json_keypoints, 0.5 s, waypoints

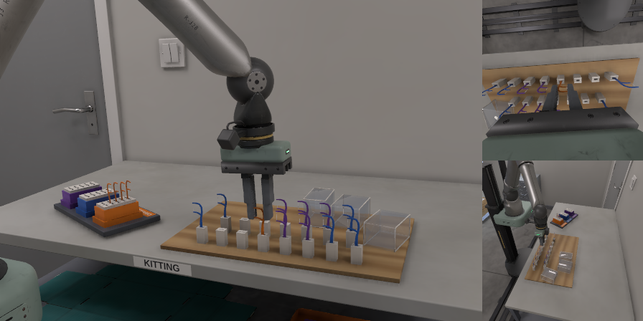R 391 -329 77, 0 -4 -100, -2 100 -4, 19. Base. Camera -343 -639 359, 88 41 -23, 41 -91 -5
{"arm": {"points": [390.6, -324.9, 197.2, 391.3, -348.7, 78.0, 390.4, -310.1, 76.6]}, "base": [0.0, 0.0, 0.000]}

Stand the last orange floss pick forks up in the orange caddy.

{"arm": {"points": [390.8, -302.3, 282.3, 397.4, -323.3, 162.9, 386.3, -288.1, 161.8]}}
